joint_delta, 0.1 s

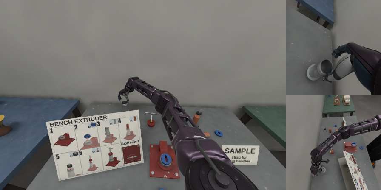R joints 73 37 -63 49 81 -58 -21, 668 -264 148, 0 0 -100, 90 43 0, 61, tips 12 3 105, 20 78 106, 6 77 105, -8 34 55, -18 33 50. Torso joints 640. Base. Camera 122 -53 617, 65 -47 -59, -58 -81 0

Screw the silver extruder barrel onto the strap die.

R477493504487499523486495t500506500i500498500m500497500r500500499l500500499 B500500500
